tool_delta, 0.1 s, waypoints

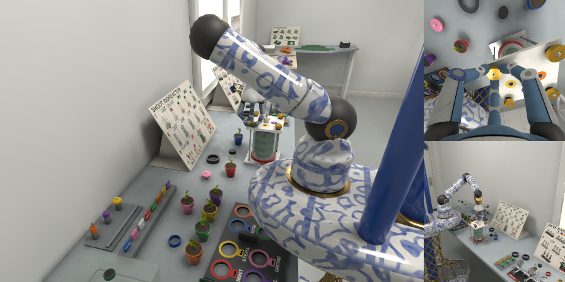R 143 407 889, 0 100 1, 94 0 34, 19, tips 0 -17 146, 16 8 146, -15 9 146. Base. Camera 602, -1 48 88, 100 2 0

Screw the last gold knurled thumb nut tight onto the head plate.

R500500500500500497495t501520488i470489480m523481481 B500501500
